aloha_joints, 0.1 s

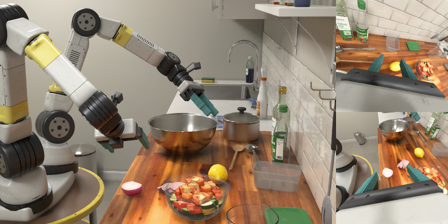R joints 36 0 12 129 44 71 41, 417 -117 207, 11 78 -62, 99 -3 15, 98. L joints 36 12 15 109 55 39 99, 652 250 226, 66 -43 -62, -38 -90 23, 55. Camera 692 -1373 634, -12 96 -24, 99 12 -1
[0.635, 0.203, 0.258, 1.907, 0.962, 0.679, 1.720, 0.50, 0.627, -0.008, 0.212, 2.244, 0.773, 1.244, 0.715, 0.89]

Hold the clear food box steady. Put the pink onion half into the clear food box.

[0.460, 0.324, 0.196, 1.736, 0.692, 0.631, 2.062, 0.44, 0.555, -0.001, 0.275, 2.269, 0.684, 1.117, 0.766, 0.89]
